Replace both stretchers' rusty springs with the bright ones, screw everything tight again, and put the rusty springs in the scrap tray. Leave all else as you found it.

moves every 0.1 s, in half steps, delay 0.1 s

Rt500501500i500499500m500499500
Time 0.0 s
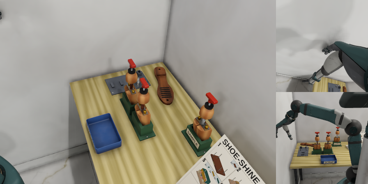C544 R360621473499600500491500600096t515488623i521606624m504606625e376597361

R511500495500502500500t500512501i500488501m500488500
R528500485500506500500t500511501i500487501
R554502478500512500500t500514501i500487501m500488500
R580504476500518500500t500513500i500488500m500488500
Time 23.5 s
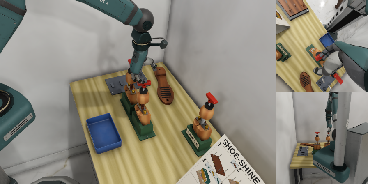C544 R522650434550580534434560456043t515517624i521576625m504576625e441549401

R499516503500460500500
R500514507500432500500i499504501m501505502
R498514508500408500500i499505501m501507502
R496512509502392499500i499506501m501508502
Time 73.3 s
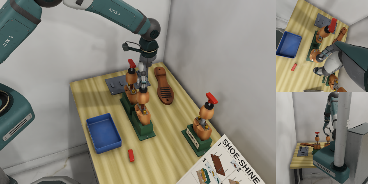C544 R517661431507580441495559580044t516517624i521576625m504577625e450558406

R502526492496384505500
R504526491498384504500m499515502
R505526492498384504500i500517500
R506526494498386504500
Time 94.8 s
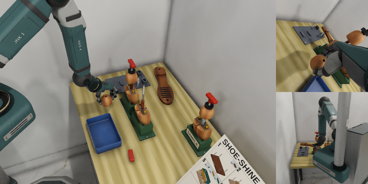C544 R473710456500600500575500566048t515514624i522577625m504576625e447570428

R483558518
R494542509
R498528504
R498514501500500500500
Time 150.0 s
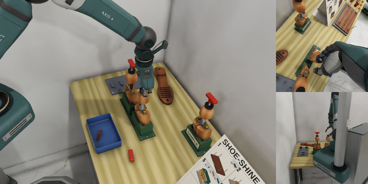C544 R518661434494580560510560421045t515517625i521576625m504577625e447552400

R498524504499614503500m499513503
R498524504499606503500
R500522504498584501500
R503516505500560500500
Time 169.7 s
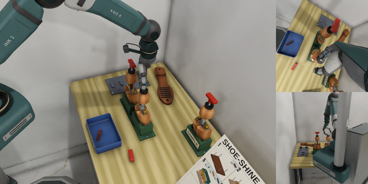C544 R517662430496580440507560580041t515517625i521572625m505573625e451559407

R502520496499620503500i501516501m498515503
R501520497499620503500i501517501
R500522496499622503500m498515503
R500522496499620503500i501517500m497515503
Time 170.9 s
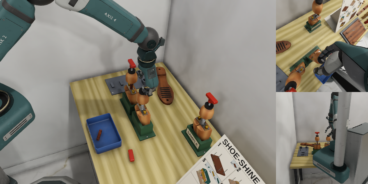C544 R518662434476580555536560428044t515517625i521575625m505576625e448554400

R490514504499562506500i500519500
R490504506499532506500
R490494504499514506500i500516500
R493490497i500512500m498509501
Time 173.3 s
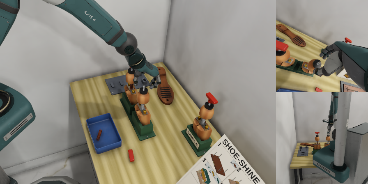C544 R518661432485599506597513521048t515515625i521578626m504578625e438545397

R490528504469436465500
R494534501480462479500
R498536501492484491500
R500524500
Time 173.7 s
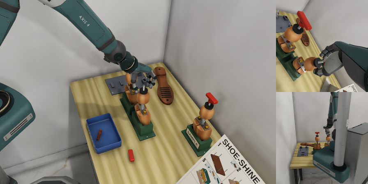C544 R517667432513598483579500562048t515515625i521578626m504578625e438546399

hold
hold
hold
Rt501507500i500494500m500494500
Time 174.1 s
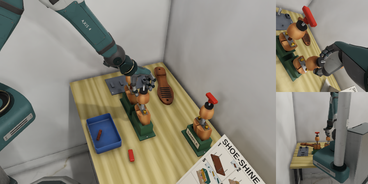C544 R517670432514597483578500563048t515515625i521578626m504578625e440548400

Rt501513500i500487500m500488500
Ri500487500m500488500
Rt500508500i500494500m500492500
Rt500505498i499497498m500501499
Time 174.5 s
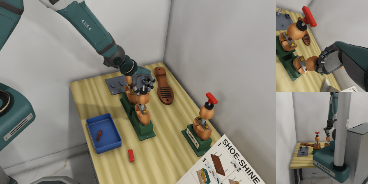C544 R517670432514597483578500563030t515524625i522569626m504569626e440548400

Rt501515495i499491496m500499498
Rt502524492i499485495m501495497
Rt502522493
R500498500501502502500t502523493i499482495m501491498
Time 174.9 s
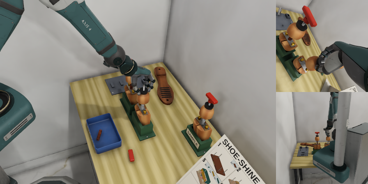C544 R517670432514597483578500563028t515527624i521569625m504569625e440548400

R500498500508512505500m500491497
R502500499515524509500t501520494i499484496m500492498
R503500498522534512500t501516496i500488497m500495498
R503500498525538513500t503517495m500494498
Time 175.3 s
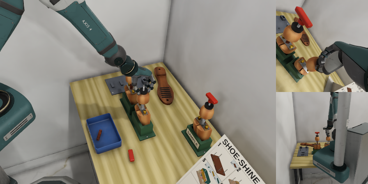C544 R517670432508599489585499553027t513526624i521567625m504569625e440548399

R502500496525540513500t505520494i499487496m500493498
R501502494526540512500t506523493i499486496m500492498
R501502494529540508500i498485495
R500502493528540506500t507523493m500491498
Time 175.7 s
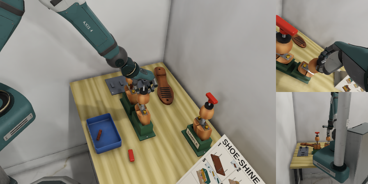C544 R517670433498600508597500526026t512527624i522566625m504569625e441548399

R499502491526536505500t508523493
R497502492521530503500
R499502494513518501500
Rt510523493m501489497
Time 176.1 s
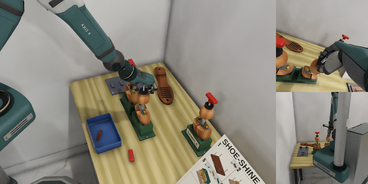C544 R517670433500597525600500503025t511527624i521565625m504570625e441548398

hold
hold
Rt505512497i499493498m500494499
Rt499500500i500499500m499500500
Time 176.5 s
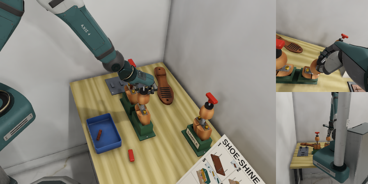C544 R518670433500597526600500502026t512527624i521565625m504570625e441548398

Rt499498500i500502500m500502500
Rt499496500i500504500m500504500
Rt501493500i499507500m500506500
Rt503493500i499508500m500506500
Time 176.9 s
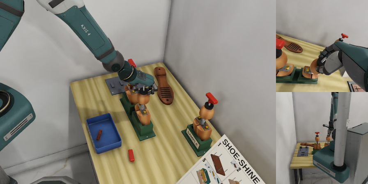C544 R517670433500597526600500501032t511524624i522569625m504573625e441548398

Ri499507499m500501500
R500500500500500500500t502498500i500503500
Rt501500500i500499500
Rm500499500
R500490500
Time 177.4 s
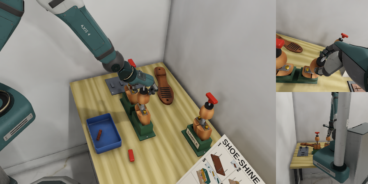C544 R517670432500597526600500501043t514518624i521576625m504576625e441548398

R500472500
R499466491
R500476477499502498500
R502500458498504497500
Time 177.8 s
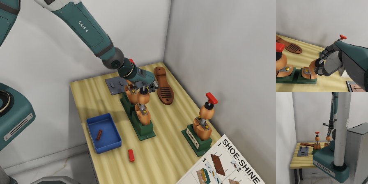C544 R517665432500597526600500501041t514519624i521575625m504575625e438545396

R502526440495506496500
R495556428491502496500
R488578425483496496500
R481594425480490498500
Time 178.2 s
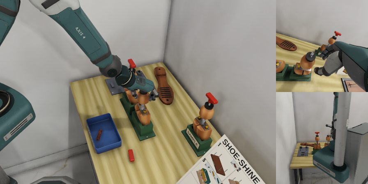C544 R517670420503597522600497499041t514519624i521575625m504575625e441546393

R479600428478488499500
R478604431477486500500
R478604434477484500500
R478602434477484500500
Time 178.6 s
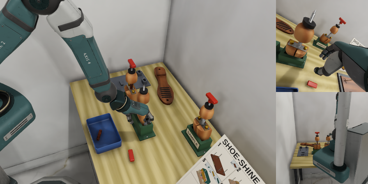C544 R513692405503600507600497508041t514519624i521575625m504575625e454557390

R477598437478486499500
R481582446482488502500
R487558461487492501500
R492534476493496500500
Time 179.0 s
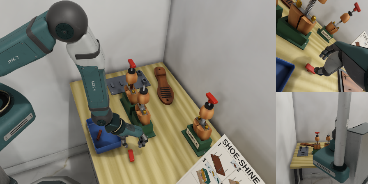C544 R508712391502600492598499519041t514519624i521575625m504575625e467572386

R496514490
hold
hold
hold
hold
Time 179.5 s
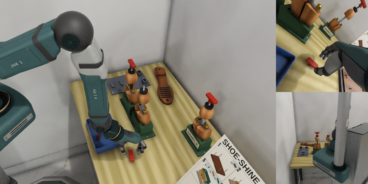C544 R507717388502599489598500521041t514519624i521575625m504575625e469576384

R499512503t501502500i500499500m500499500
R497524507500498500500t501510499i500494499m500497499
R496534509t501504500i500498500m500499500
R496536509t501512498i500492499m500495499
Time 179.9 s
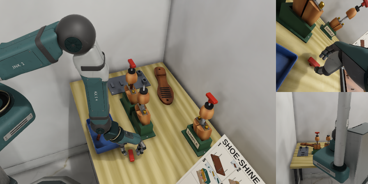C544 R507720389503599488598500521034t515524624i521571625m504574625e470579385

R498532504t500496501i500502501m500500501
R499524503500500500500
R498514501
hold
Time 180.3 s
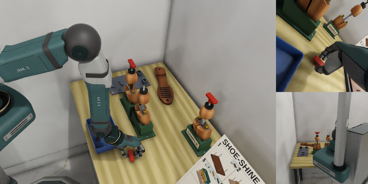C544 R507726390502599489598500522035t515523624i521572626m504573625e473585386

R500500500
hold
Rt500506500i500493500m500494500
Rt500512500i500487500m500488500
Rt500512500i500487500m500487500
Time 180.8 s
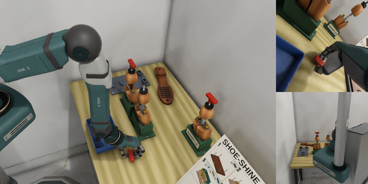C544 R507727390502599489598500522031t515524624i521569626m504570626e473586386

Rt500507500i500493500m500494500
Rt500500499
Rt501505498i500495498m500499499
Rt501510497i500492497m500497498
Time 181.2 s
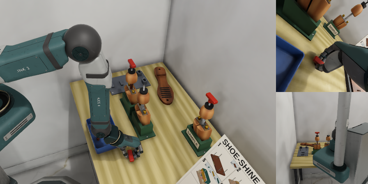C544 R507726390502599489598500522018t515529625i521562626m504562626e473586386

Rt501514496i500491497m500496498
R500496500
R501478502
R502456503i499491497m500496498
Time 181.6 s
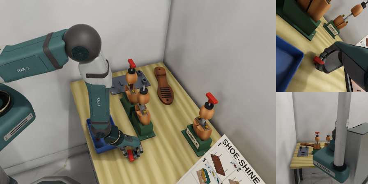C544 R507726390502599489598500522016t515531624i522560626m504562625e473585386

R504428518500496500500
R509408537500490500500
R512396549498488501500
R513392555498486501500
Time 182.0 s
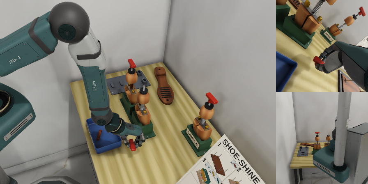C544 R508709395503599489597500526016t515531624i521560626m504562625e466572388

R514390557500486500500
R514392557501488502500
R516390556501488502500
R516388556500490500500
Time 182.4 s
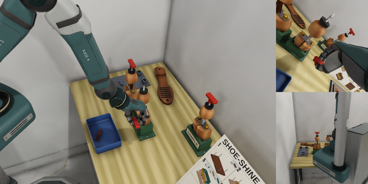C544 R511686407504599489594501535016t515530624i521560626m504561625e451554392

R516388556502490499500
R515392559503490501500
R516402563501490502500
R515416566501488502500
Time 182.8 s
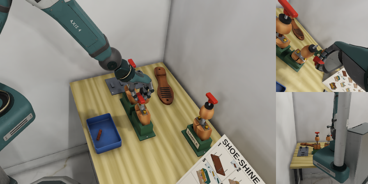C544 R515662419505599490591500542016t515530624i521560626m504561625e435543392

R512438561500490500500
R508460551502492499500
R505492535500494500500
R504516521
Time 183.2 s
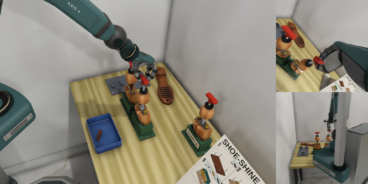C544 R517650431505599491587500549016t515530624i521560626m504561625e429540394

R502518511
hold
R498500501502500499500
hold
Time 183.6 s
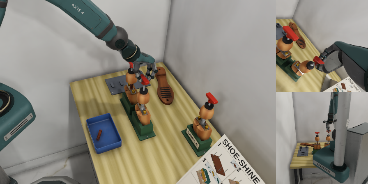C544 R517653432505599491587500550016t515530624i521560626m504561625e431541395

hold
R501508502
R501516502
R501520502m501497500
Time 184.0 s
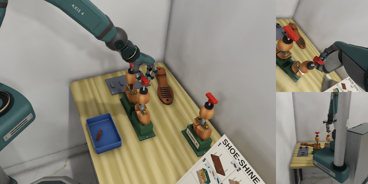C544 R517654433505599491587500550016t515530624i521560626m504561625e431541395

R501520502
hold
hold
R497500499
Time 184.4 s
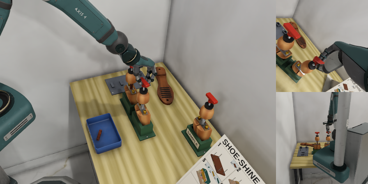C544 R518657433505599491587500550016t515530624i521560626m504562626e434543396

hold
Rt502510498i499493498m500497499
R500500500t501503499i500498499m500499499
Rt500499500i500501500m500501500
Rt500497500i500503500m500503500
Rt500495500i500505500m500505500
Rt500486500i500517500m500515500
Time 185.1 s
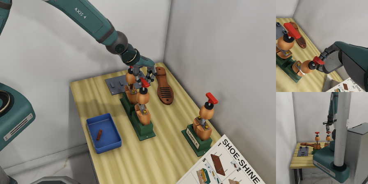C544 R518657433505599491587500550019t515529624i521562626m504563626e433543396

Rt500490500i500514500m500512500
Ri500509500
hold
hold
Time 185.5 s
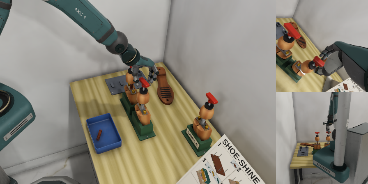C544 R518657433505599491587500550044t515518624i521577626m504576626e434543396

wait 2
R500496500
R500480500498498501500
R500464500496494500500
R501460497482476502500
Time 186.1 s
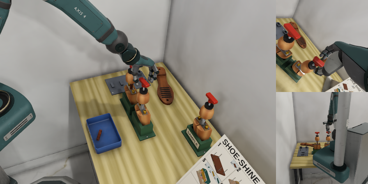C544 R518656433505599491587500550045t514517624i521577626m504577626e433542396

R499466494465456505500
R500474493453434508500
R502480492447418510500
R504484491448410511500
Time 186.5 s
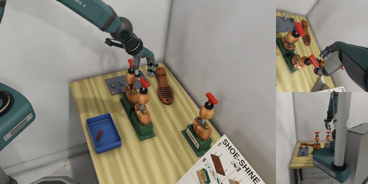C544 R518648431508595470567516572045t514517624i521577626m504577626e430541396

R504486491452406514500
R504488495456404516500
R505490497461402517500
R508492497467400518500
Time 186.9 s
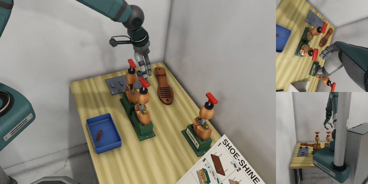C544 R519645429529582450507550586045t515517624i521577626m504577626e434544398

R508496497471402521500
R506500499478408521500
R504508502484422519500
R502520503492448514500
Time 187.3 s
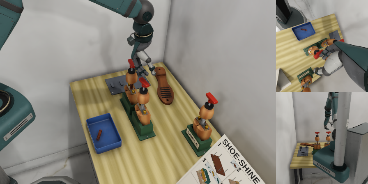C544 R521643429551578463445563555045t515517624i521577626m504577626e440548401

R503528501495476508500
R502520499499492503500
R500508500
hold
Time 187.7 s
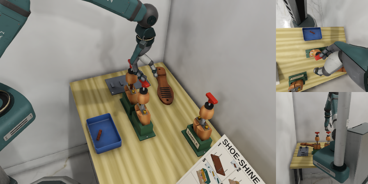C544 R522648429553580472429560536045t515517624i521577626m504577626e443551403

hold
R500508500500496500500
R499514498500494500500
R499518498
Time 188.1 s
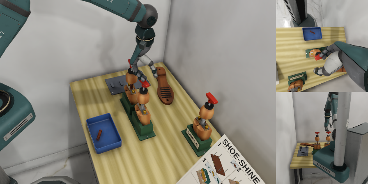C544 R522649430554580473428560536045t515517624i521577626m504577626e443551403

R499518498500506500500
R501518497500530500500i500502500
R502516496500556500500
R499514494500584500500i500505500m500506501
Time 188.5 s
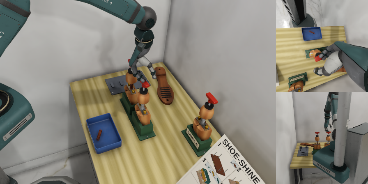C544 R521650429552580469432560541040t515517624i521572625m504572624e444551404

R496514493500604500500i500506500
R494514494500614500500i501506501m499508502
R494514494500616500500i501507501m499508502
R493514497500618500500m499509502
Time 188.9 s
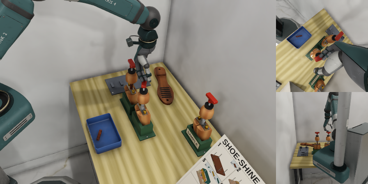C544 R518650428520580443474560576040t515517624i521573625m504572624e446553404

R492516498499618503500i501507501m500509502
R491516501499618503500i501508501m500510502
R492516503499618503500
R493516504499618503500i501509501m499510502
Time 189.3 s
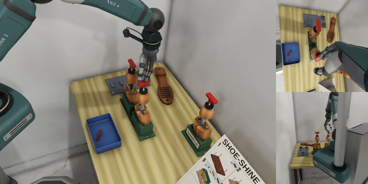C544 R515650429471581448541559569042t515517624i521574625m504573625e448554403

R494516506500618504500m499510502
R495516508499618506500i501509501m499510502
R495516508499618506500i501510501m499511502
R498516508499618506500
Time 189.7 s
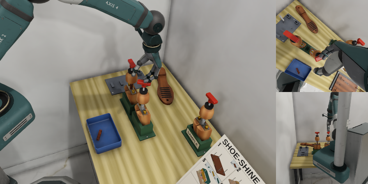C544 R514650432442581490580559515042t515517624i521574625m505574625e447553401

R501518509499618506500i501510501m498511502
R503518508500618504500
R504518507500618504500i501510501m498511502
R503518505499618506500
